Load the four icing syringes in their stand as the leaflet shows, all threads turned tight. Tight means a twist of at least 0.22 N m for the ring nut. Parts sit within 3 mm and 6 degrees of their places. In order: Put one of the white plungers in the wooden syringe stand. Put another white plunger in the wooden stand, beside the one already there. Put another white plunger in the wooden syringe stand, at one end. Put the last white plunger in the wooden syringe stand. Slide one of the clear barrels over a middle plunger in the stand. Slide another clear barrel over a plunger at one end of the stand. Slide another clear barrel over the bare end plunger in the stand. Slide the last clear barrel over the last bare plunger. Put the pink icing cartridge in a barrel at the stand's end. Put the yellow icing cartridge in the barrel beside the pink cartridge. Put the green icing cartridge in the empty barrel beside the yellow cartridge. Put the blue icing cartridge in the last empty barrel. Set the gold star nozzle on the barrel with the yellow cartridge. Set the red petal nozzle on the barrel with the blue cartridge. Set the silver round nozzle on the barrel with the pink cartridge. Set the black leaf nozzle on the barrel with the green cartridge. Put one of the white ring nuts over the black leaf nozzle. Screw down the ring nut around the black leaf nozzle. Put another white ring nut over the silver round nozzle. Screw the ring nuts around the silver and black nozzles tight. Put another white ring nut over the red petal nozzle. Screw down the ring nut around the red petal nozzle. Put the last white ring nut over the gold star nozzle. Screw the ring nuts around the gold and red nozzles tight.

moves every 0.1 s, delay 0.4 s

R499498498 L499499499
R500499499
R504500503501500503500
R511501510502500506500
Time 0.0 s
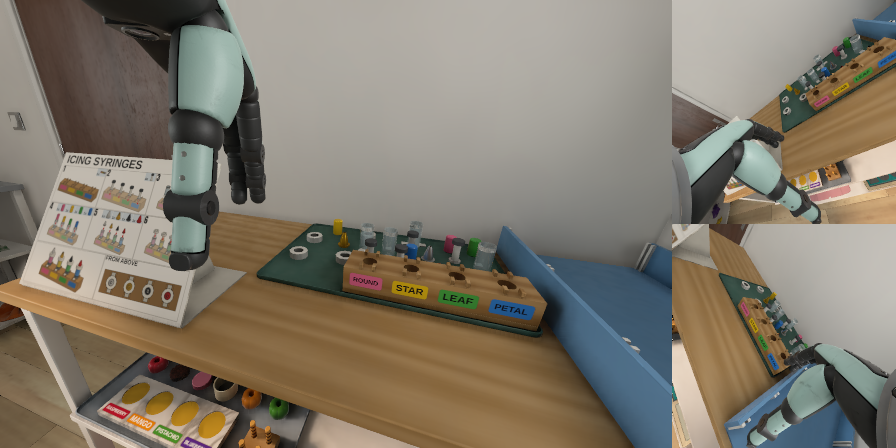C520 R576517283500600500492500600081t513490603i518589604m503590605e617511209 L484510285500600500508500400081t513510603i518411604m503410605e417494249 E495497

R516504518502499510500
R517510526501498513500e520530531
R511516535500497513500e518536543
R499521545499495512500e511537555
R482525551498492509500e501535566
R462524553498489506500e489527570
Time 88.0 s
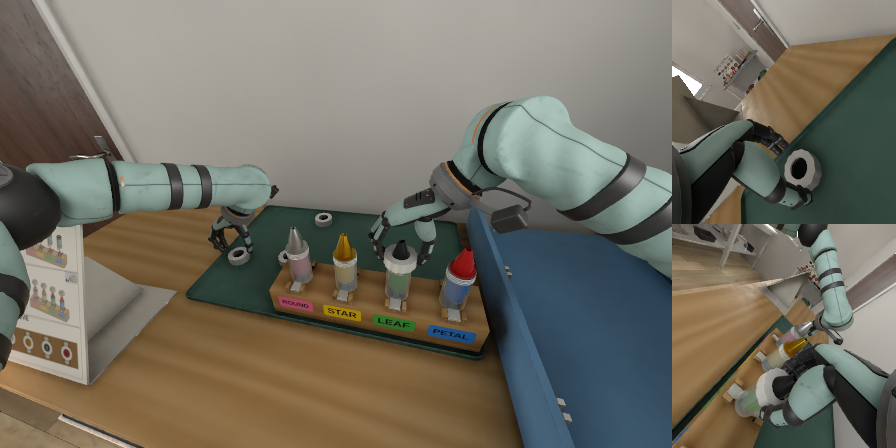C535 R520565321500600500405500532044t512511604i517568605m503567605e594550273 L433593365500600500597500476057t513496605i518426606m503426606e413525301 E514521

L500508498t500491500i500504500m500505500
L500503498t500497500i500504500m500505500
Rt501513498 Lt500499500i500503500m500501500
Lt501484497i499513498m500505498
L501495498t502469492i499521495m500509497
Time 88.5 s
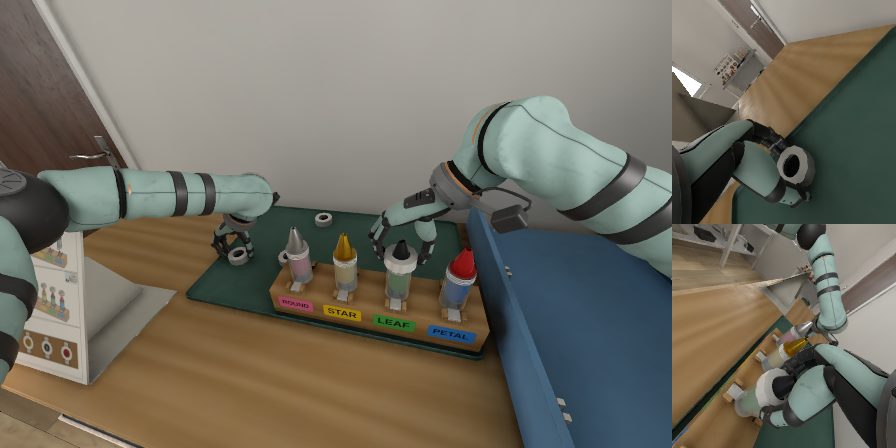C535 R520565321500600500405500532044t512511604i518568605m504567605e594550273 L432598365500600500597500476047t513491605i518431606m503430606e413528302 E514521

L503487498t503464489i499524494m500512497
L508476494500501500500t503468491i499522495m500510498
L517466486500504501500t503469492i500523495m501512498
L526460480500506501500t502474494i500520496m501510498
L531459476500506500500t501480496i500516498m501508499
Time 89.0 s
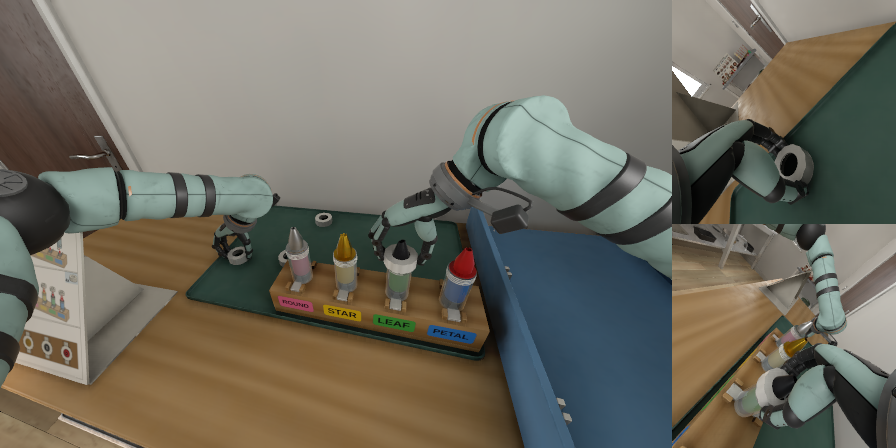C535 R520565321500600500405500532044t512511604i518568605m504567605e594550272 L433596365500600500597500476042t512488604i518433605m503433605e413527302 E514521

L533460475499507500500t501486497i499512498m500505499
L533460475499507500500t501490499i499509499m500504500
L533460475499507500500t501492499i499507499m500503499
L534460476499507500500
L534460475499507500500t501487499i499508499e521474489
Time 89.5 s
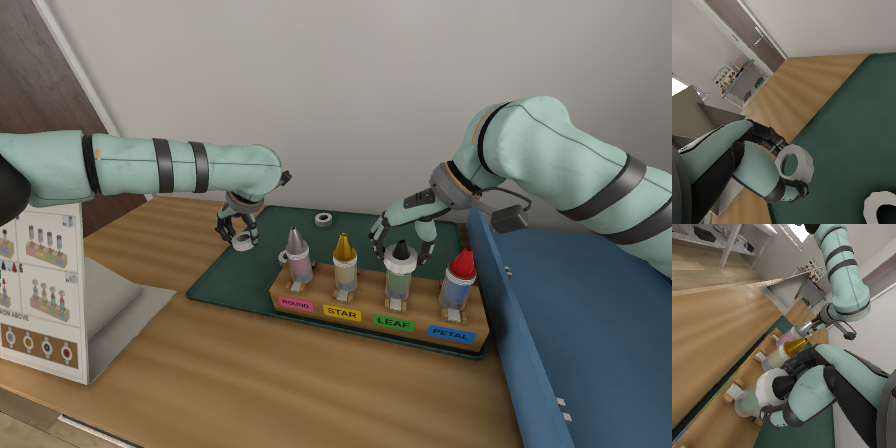C535 R520565321500600500405500532044t512511604i518568605m504567605e594550273 L446577355500600501594500466043t512489604i518433605m504434605e414514297 E514521

Re497505502 L533460475500507500500t501481497i499512498m500505499e522474487
L534465475500508500500t501477496i500515497m500506499
L535477474499508500500
L531493476499507500500
L520513484500504500500t502480497i499513498
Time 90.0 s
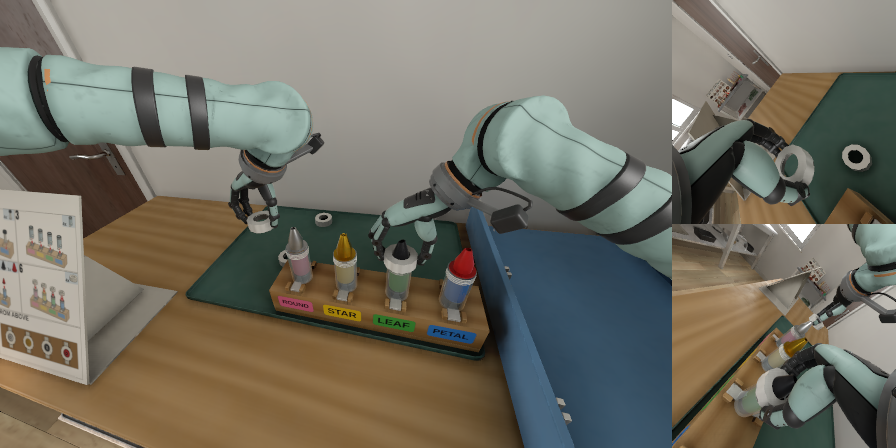C535 R520565321500600500405500532044t512511604i518568605m504567605e593551273 L464556342500600501588500453044t513490604i518433605m503434605e423500290 E514521

L509524492500502500500e511503506
L503520497t502482497i499512498m500505499
Rt502513499 L500510499
hold
Lt501483498
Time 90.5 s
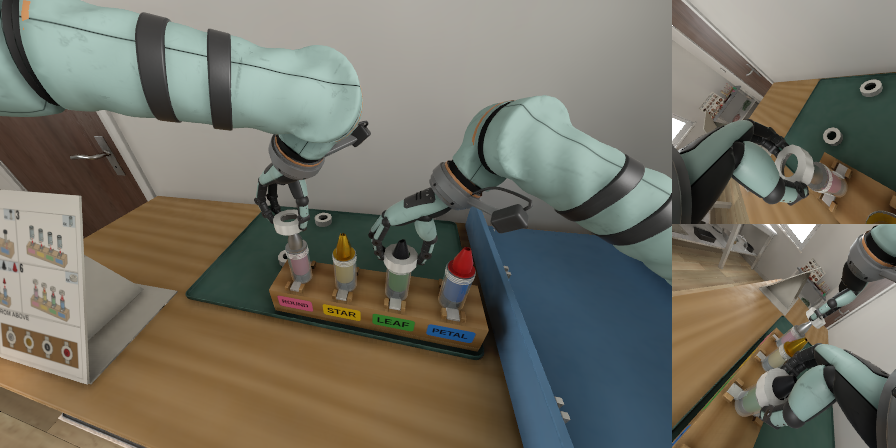C535 R520565322500600500405500532044t512511604i518568605m504567605e593552273 L477556332500600500583501444043t512490604i518434605m503434605e431495288 E514521

hold
hold
L500501500
L500504501t502481497
L500507500
L499509499
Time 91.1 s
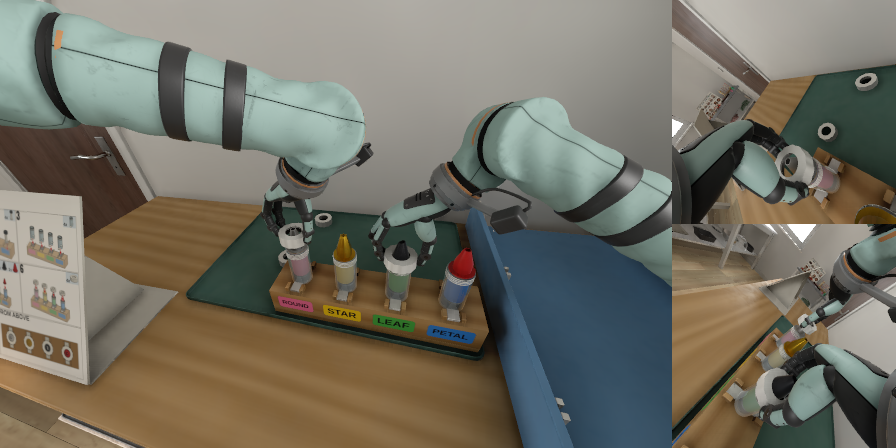C535 R520566322500600500405500532044t513511604i518568605m504567605e593552273 L477560332500600500583500444043t513490604i518434605m503434605e431496289 E514521

L499508499
L500505499
L500503498
R500499499500503500500 L500502498500504500500t501484498i499511499m501504500
R500499499500518500500 L500501499500522500500t501486499i499509499m501503500
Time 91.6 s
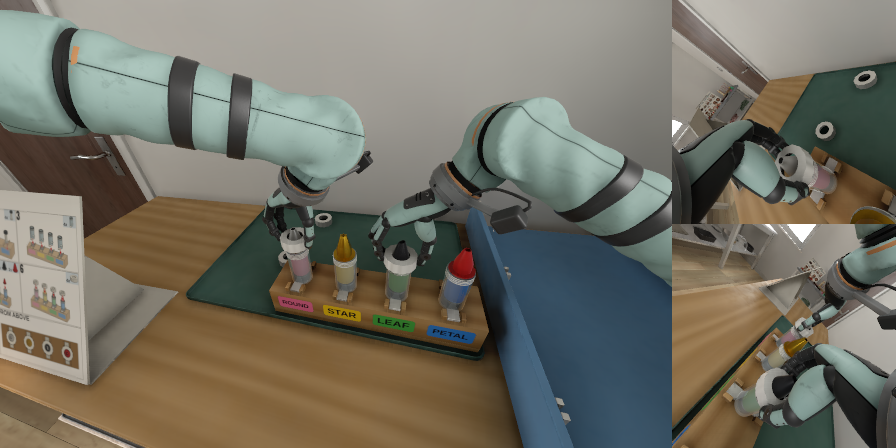C535 R520566322500600500405500532044t513511604i518568605m504567605e593552273 L477564333500600500583500444043t513490604i518434605m503434605e432498290 E514521

R500499498500534499500 L499500499500542500500t500489499i500508499
R500498498500541499500 L498500499500552499500t500490499i500508499
R499498499500542500500 L498500499499554499500t500491499m500503499
R499499499500542500500 L499500499500554500500i500508499
R500499498500542500500e490474502 L500500499500554500500t499490499
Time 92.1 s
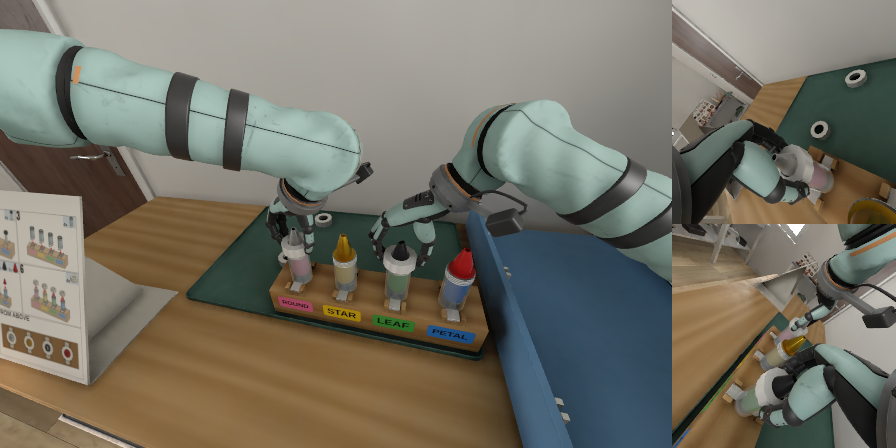C535 R520566322500600500413500550044t513511605i518568605m504567605e596549271 L477565333500600500568500427044t513490605i517433605m504434605e422502292 E514521

R500499498500542500500 L500500499500554499500t499488499i500509499
R500499499500542500500 L500500499500554499500t499487499i500510499m500504500
R499499499500542500500 L499500500500554499500
R499499499500542500500 L500499500500554499500
R500499499499542500500 L500499500500554499500
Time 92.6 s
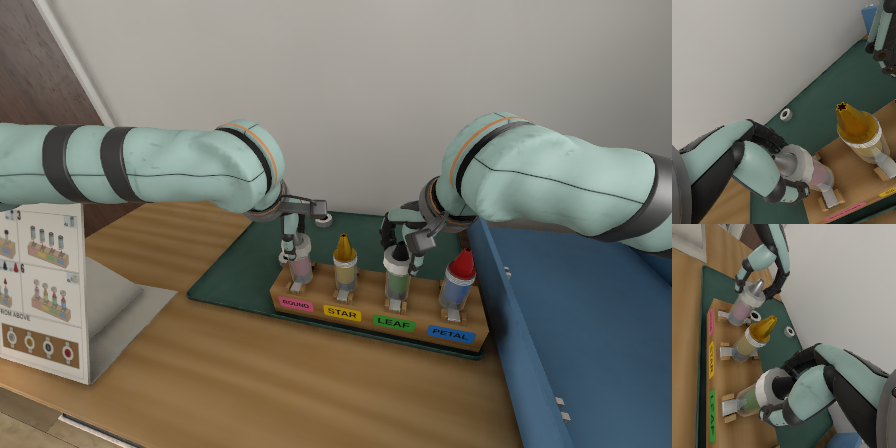C535 R520566321500600500475500597044t513511605i518568605m504567605e593533271 L477566333499600499474499403044t513490604i518433605m503434605e397520290 E514521

R500499499499539500500t501510499i499494500m500497500 L501500500500550499500t500491499i499507499m500503499
R500499499500524499500t500504500i500498500m500499500 L501499500500531499500t500497500i500502500m500501500
R500499498500505499500t500499500i500501500m500501500 L500499499499508499500t500501500i500499500m500499500
R500499498499482500500i500501500m500501500 L501499498499483500500t499501500i500499500m500498500
R501499498499464501500t501498500i500502500m500502500 L501499498500464501500t499502500i500498500m500498500
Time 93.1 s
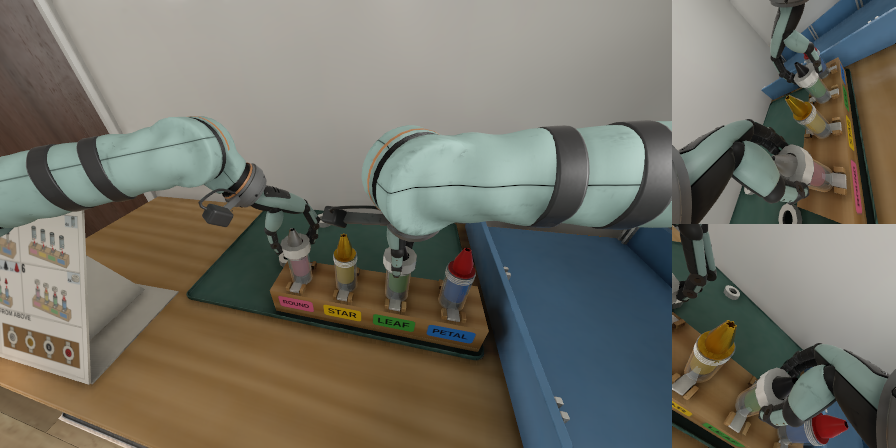C535 R520566322499600500557500582044t513511605i518568605m504567605e575514272 L478566333500600501402500479044t513490605i518433605m503434605e394529291 E514521

R502498498500453501500t500498500i500502500m500503500e544546502 L501499498500453501500t500502500i500498500m500497500
R502498498500447501500t500495500i500505500m500505500 L501498497500448500500t500505500i500494500m500494500
R501499499500445500500 L500498498501445500500t501504500i500495500e513480502
R501499499501444501500t500497500m500503500 L500497499501445500500i500497500
R501499499500444501500 L501497499501445500500
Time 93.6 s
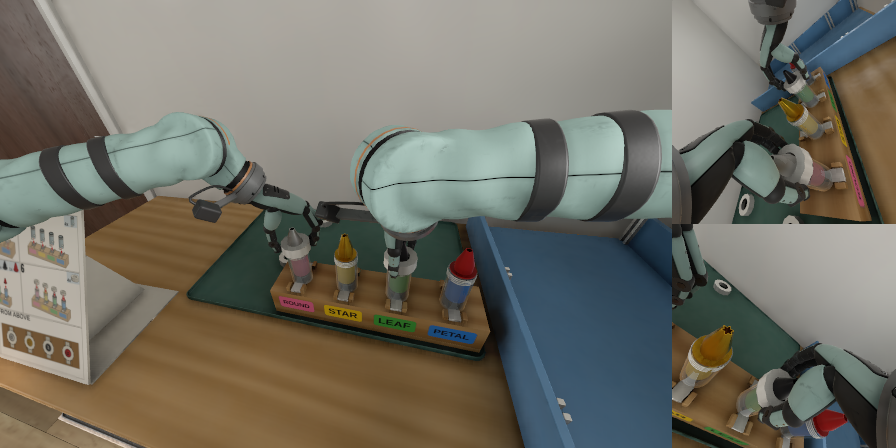C535 R520566321500600499530501595049t513509605i518570605m504569605e586523271 L477566333499600499412499453048t512492605i518431605m503432605e392526288 E514521

R502499500500445501500e502539504 L502499498500445501500
R501499500500445501500 L501498499500445501500e551467510
R500499500500445501500 L500498499500444501500
R500498499500445501500 L500497498500444502500
R499499499500449501500t500503500i500497500m500497500 L500497498500449502500t500498500i500503500m500503500
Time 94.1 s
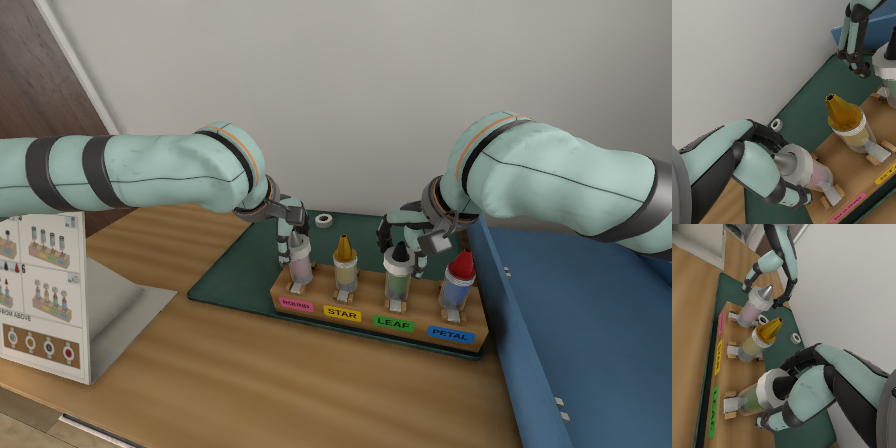C535 R520566321501600500433501574057t513504605i518574605m504574605e597547271 L477566333501600499495499400057t513496605i518426605m503426605e405514292 E514521

R499499499500468500500t500505500i500494500m500495500 L500497498501468502500t500495500i500505500m500505500
R499498499500488500500 L500498498500488501500
Rt500504500i500495500m500495500 L500499498500497500500t500496500i500505500m500505500
Rt500504500i500496500 L500498499t500496500i500504500
Rt500506500i500496500m500498500 Lt500496500
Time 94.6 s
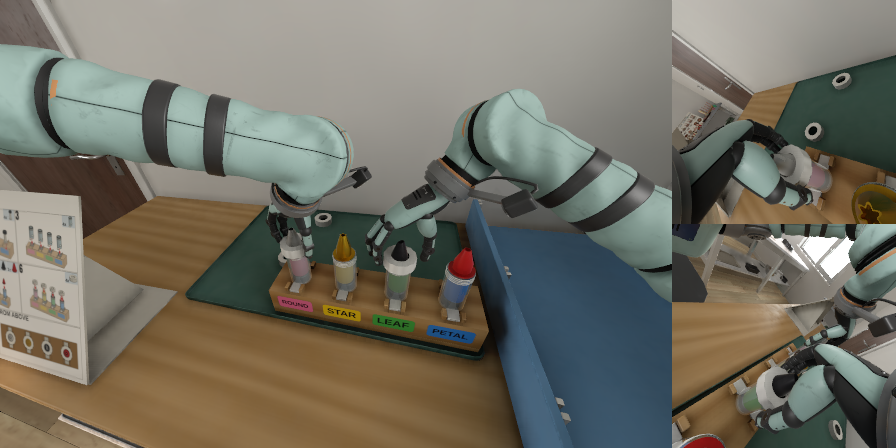C535 R520566321499600500401499485055t513505605i518573605m504573605e585551277 L477566333501600500580500440055t513495605i518427605m503427605e430498291 E514521

Rt501520497i500487499m500495499 Lt500493500i499504500m500502500
R500499498500504499500t502533492i500479496m500490498 L500499499500504500500t501479496i499513498m500507498
R500499499500523499500m500490497 L500499499500523500500t502467491i499521495m501511497
R500499499500543500500t503528493m500489497e525504488 L500499498499543500500t502469492
R500499498501552500500t503521496i498484497m500492498 L499499498500551500500t501474494i500519497m501511498
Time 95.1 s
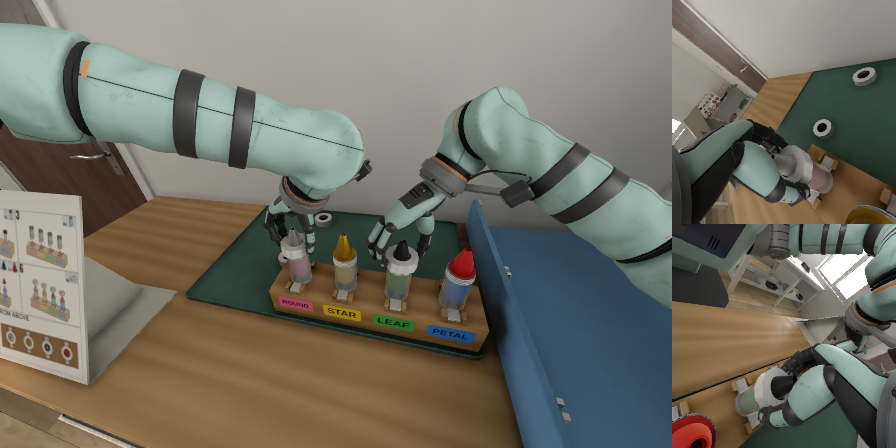C535 R520566321500600500402499481045t513511605i518568605m504567605e584551277 L477566333500600500583500444046t513491605i518432605m503432605e432498291 E514521

R500499499501554500500t503515497i498488498m500494499 L499499499500553500500t501480496i500515497m500509498
R500499499500553500500t503511499i499490499m500495500e513480490 L499499499500554500500t500485498i500511499m500507499
R500499499500553500500t502509499i500493499m500497500 L499499500500554499500t500489499i499508499m500505499
R500499499501554500500t502507500i500494500 L499499500500554499500t500492499i499506499m500504499
R500499498501554500500t501506500i499495500m500498500 L499499499500554499500t500493500i499505500m500503500
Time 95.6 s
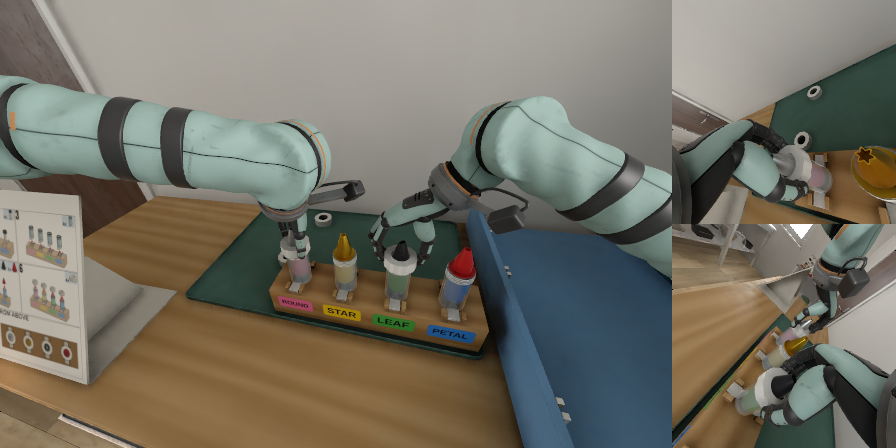C535 R520566322501600500415501552043t512511605i518567605m503566605e596548271 L477566333499600500524500403043t513489605i518433605m503433605e411510293 E514521

R500499498500554500500 L500499499500554499500t499494500i500504500
R499499498500554500500t502510499i499493499m500497499 L500499500499554499500t499492500i500505500
R499499498500553499500t502514498i500491499m500496499 L500499500499554499500t499487498i500508499m501505499
R500499498500550499500t502511499i500493499m500497499 L500499500500550499500t500489499i500507499m501504499
R500499499501531499500t501503500i500498500m500499500 L501499500500531498500t500496500i500502500m500501500
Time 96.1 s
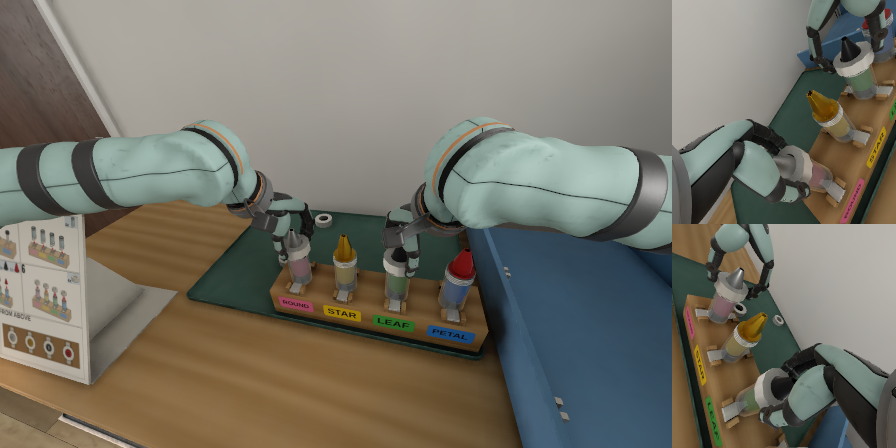C535 R520566322500600499500501600045t512510605i517567606m503566606e590528271 L477566333499600500430499429045t513491605i518433606m503434606e393524288 E514521

R500499499501507499500t500499500i500501500m500501500 L501499499499507499500t500501500i500499500m499499500
R501499498500483500500t500498500i500502500m500502500e517518504 L501499498499483500500t499502500i500498500m499498500
R501499498499464500500t500498500i500502500m500502500 L501499498500464501500t499502500i500498500m500498500
R501499498500452500500t500497500i500502500m500503500 L501498498500453501500t500503500i500497500m500497500
R501498498500447500500t500495500i500505500m500507500 L501498498500447500500t500505500i500494500m500494500
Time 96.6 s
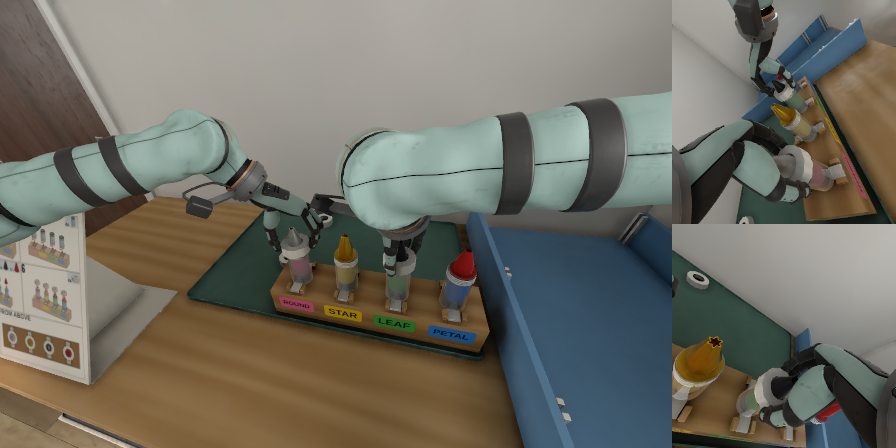C535 R520566322500600501561500579046t512509605i518568605m503567605e574512271 L478566333500600500401500487046t514491605i518433606m503433606e395530292 E514521

R501498498500445500500t500497500m500506500 L501498498500445499500t500503500i500495500e513480502
R501499499501444501500m500504500 L501498498501445500500m501496500
R502499500501444501500 L501498499501445501500
R502499501500445501500e503540503 L501498499501445501500
R501499500500445501500 L501498499500445501500
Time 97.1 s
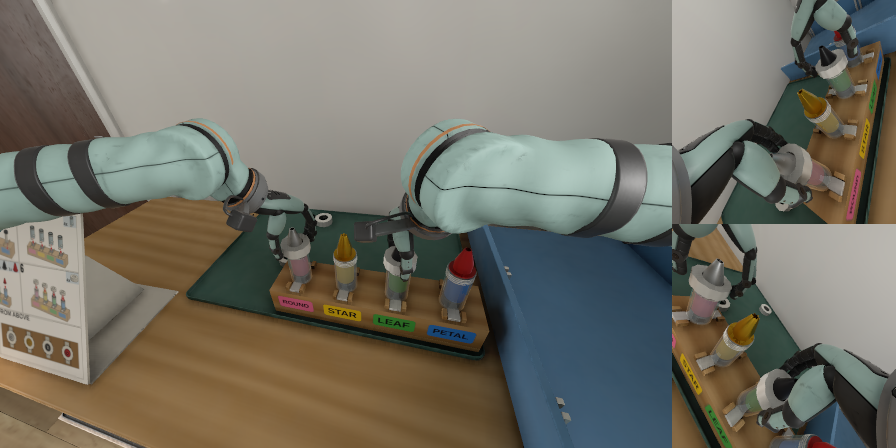C535 R519566321501600499479501598056t512505605i518573606m503573605e593533271 L477566333500600499446499416056t513496605i518427606m503427606e394522288 E514521

R500499499500445501500 L501498499500445501500
R500499499500445501500 L500498498500445502500
R500499499500449501500t500502500i500498500m500497500 L500497498500448502500t499499500i500502500m500503500
R499498499500468500500t500505500i500496500m500495500 L500497498501467501500t499493500i500504500m500505500
R499498499501488499500i500496500 L500498498500488501500t500492500
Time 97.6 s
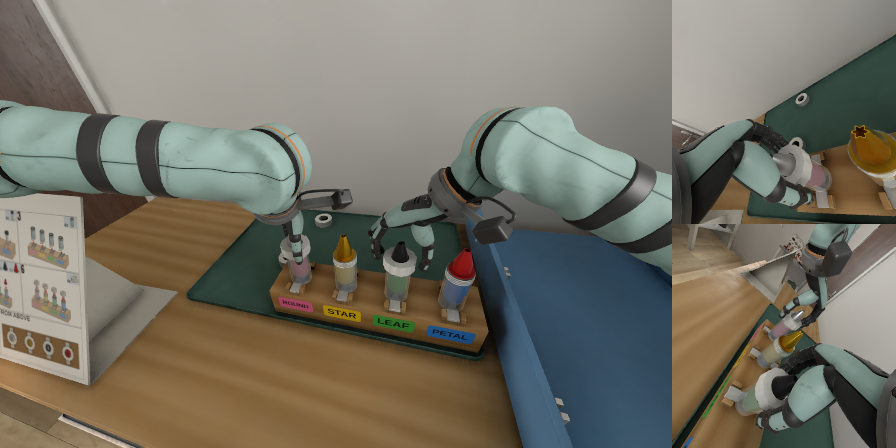C535 R520566321501600500405501530057t512505605i518574605m503574605e593551273 L477567333501600499546499411058t513496605i518426606m504426606e416507293 E514521

Rt500504500i500495500m500495500 Lt500497500i500504500m500505500
Rt500504500i500495500m500496500 Lt500498500i500504500m500504500
Rt501504500i500497500m500499500 L500498499500500500500t500495499m500502499
R501499499500500500500t501518498i500489499m500495499 Lt501479496i499512498m500506498
Rt503531492i500481496m501491497 Lt503466491i499520496m500510497
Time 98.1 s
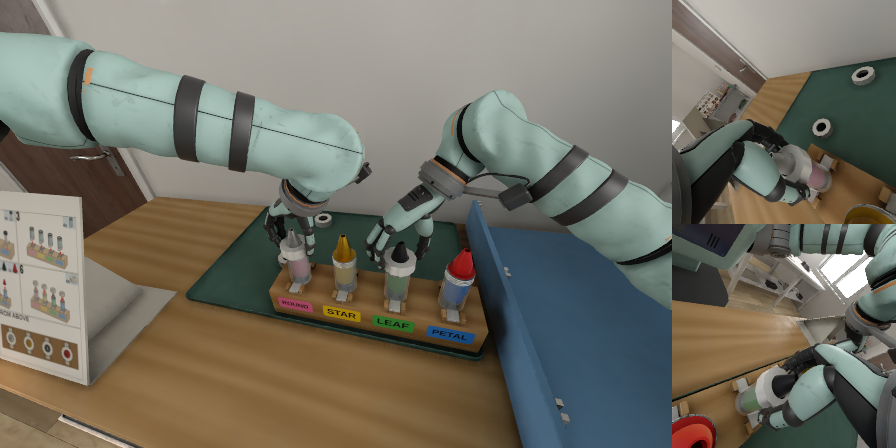C535 R520566321500600500402500481049t512509605i518570605m503569605e585551277 L477566333500600500583500444048t513490605i518429606m504430606e431499292 E514521

Rt503533490i499478495m501489497 Lt503466490i499522495m500512497
Rt503529492m501488498 Lt502470492i499521496m500513498
R499498498500503500500t502523495i499483497m500491499 L500499498500502500500t502476494i499517497m500511498
R500498499500521500500t501516497i500488498m500494499 L500499498500520500500t501484497i500512499m500508499
R501499499500541500500t501511498i500491499m500496499e525505488 L500499498500541500500t500489498i500508499m500506499
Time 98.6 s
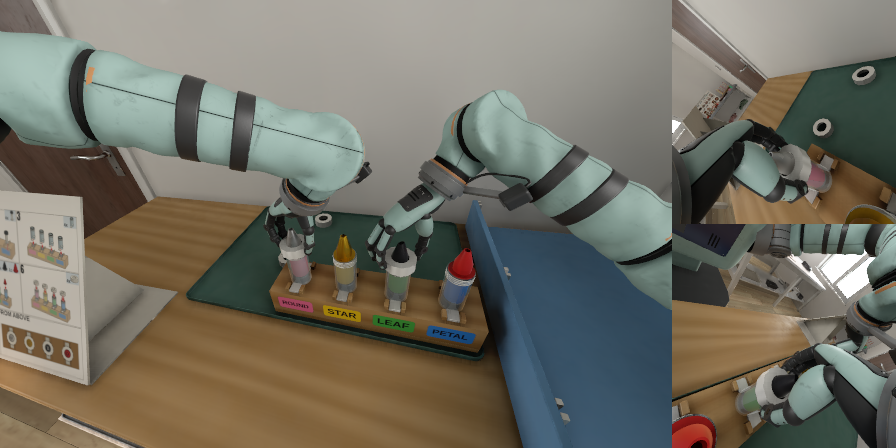C535 R520566322500600500402500481042t513513604i518568605m504567605e585551277 L477566333500600500583500444043t513487604i518432605m503432605e431499292 E514521

R500499498500551500500t500508499i500493499m500497499 L500499498500551500500t500491499i500506499m501504499
R500499498500553500500t501506500i499495500m500497500 L500499498500553499500t499493500i500505500
R500499498500553500500t501505500i499496500m500498500e514480490 L500499498500554499500t499494500i500504500m501503500
R500499498500554500500t502508500i499495500m500497500 L499499499500554499500t499493499
R500499498501554500500t502511499i500493500 L499499499500554499500t499488498i500506499m500504499
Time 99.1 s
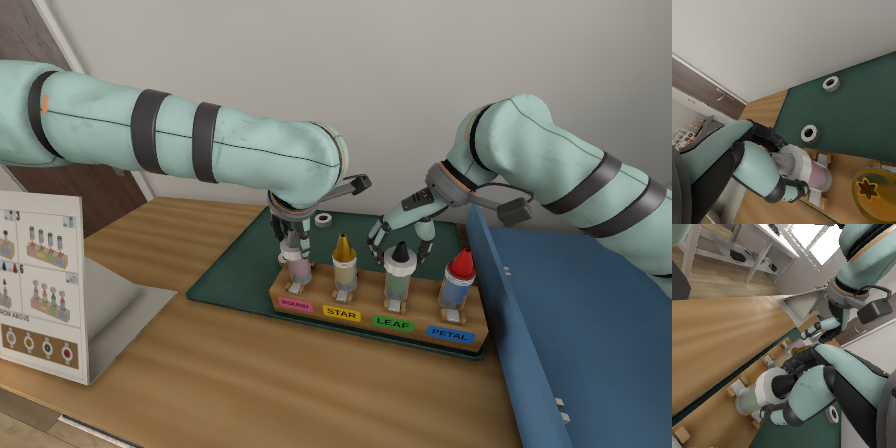C535 R520566321501600500405501532044t512511604i518568605m503567605e593550273 L477566332499600499545500411044t513489604i518432605m503433605e417506293 E514521

R500499498501554500500t502514498i500491499m500495499 L499499499500554499500t500484498i499509499m500506499
R499499498500554500500 L499499499500554499500t500483498i499510499
R498499498500554500500 L499499500499554499500t500484498
R499499498500554499500t502512498 L499499501499553499500t500486498i500509499e502512507
R499499498500552499500t502509499i499494499m500496499 L500499501499551499500t500489498i500507499m500505499
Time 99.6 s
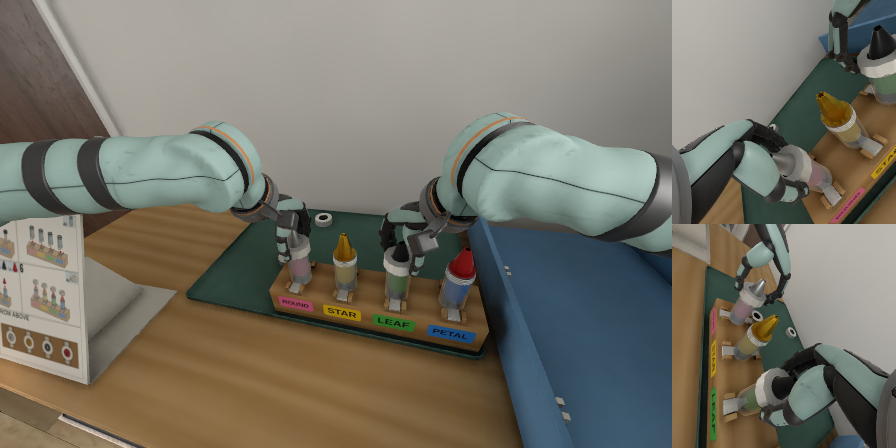C535 R520566321500600500477500597044t512511605i518568606m503567605e594533270 L477566332499600500447499415044t513489604i518432605m503432605e394523289 E514521

R499499499501533499500t501504500i500498500m500499500 L501499500500533499500t500496500i500503500m500502500
R500499499501510499500t500499500i500501500m500501500 L502499499499510499500t500501500i500499500m500499500
R501499499500485500500t500499500m500501500e515516504 L502499499499485500500i500499500
R501499499500465500500t500498500i500502500m500502500 L502499499499465501500t499501500i500498500m500498500
R502499499500453500500t500498500i500502500m500502500 L502498498500453500500t500502500i500498500m500497500
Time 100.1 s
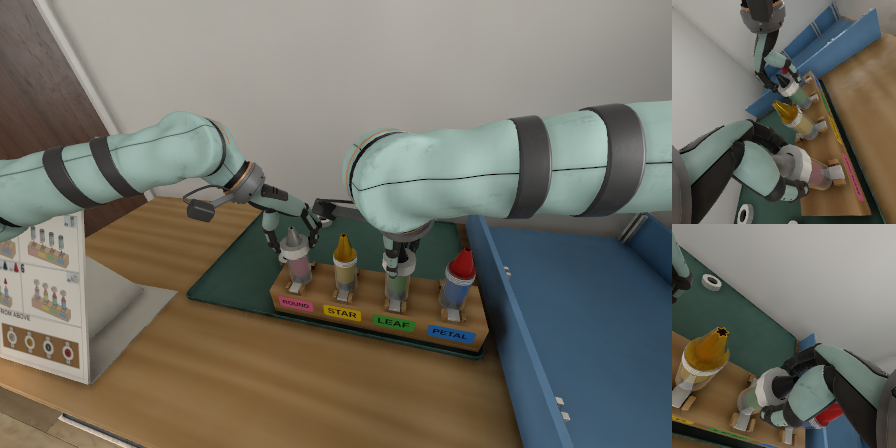C535 R520566321500600500561500579044t512511604i518568605m503567605e573512271 L477566333500600501401500487044t514489605i518432605m503432605e394530291 E514521

R502498498500448500500t500495500i500505500m500505500 L502498498500448500500t500506500i500495500m500495500
R501498498500445501500i500504500m500505500 L501498498500446500500t500505500i500495500
R501499499500444501500e528551497 L501498498501445500500i500497500
R502499500501445501500t501499500m501502500 L501498499501444500500
R502499501501445501500 L501498499501444501500
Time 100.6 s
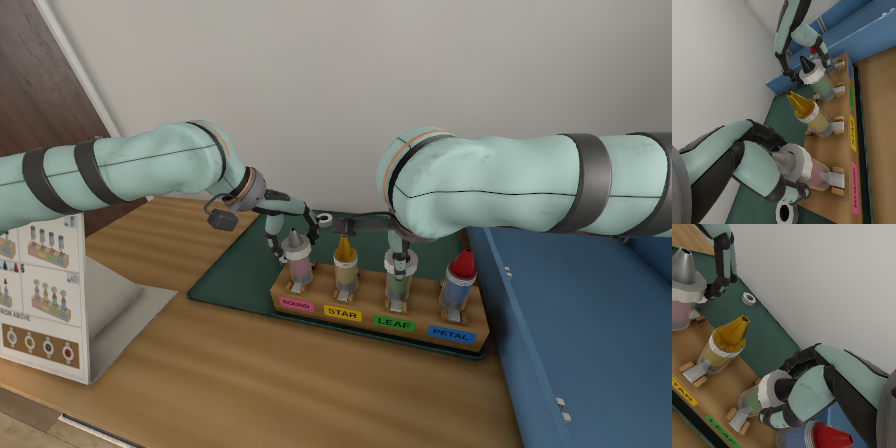C535 R519567321501600499502501600051t512508604i518571605m503570605e589527271 L477567333499600499428499430051t513492605i518428605m503429605e393524288 E514521

R501498500500445501500 L501498499500445501500
R500498499500445501500 L501498498500445501500e556465506
R500498499500445501500 L500498498500445502500
R500499499500447500500t500503500i500498500m500498500 L500497498500447502500t500498500i500503500m500502500
R499499499501465500500t500505500i500495500m500495500 L500497498500465502500t500496500i500505500m500505500
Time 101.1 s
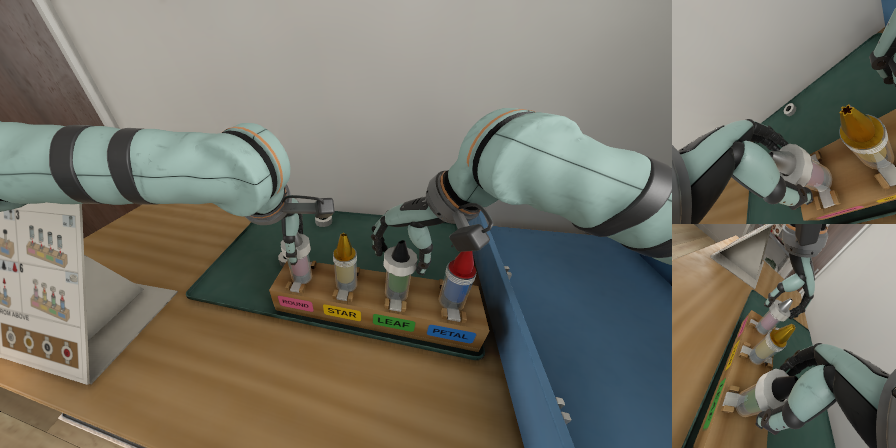C535 R520566321501600500414501552057t513505604i518574605m504574605e596548271 L477566333501600499524499403057t513496605i518425605m503426605e409511293 E514521

R499498499501487500500t500505500i500495500 L500497499500486501500t500496500i500505500
R499498498t500505500i500495500m500495500 Lt500496500i500505500m500505500
R499498498500500499500t500502500i500498500m500499500 Lt500496500i500504500m500504500
Rt501516498i500490499m500495499
Rt502529493i499481497m500491498 Lt500496500i500503500
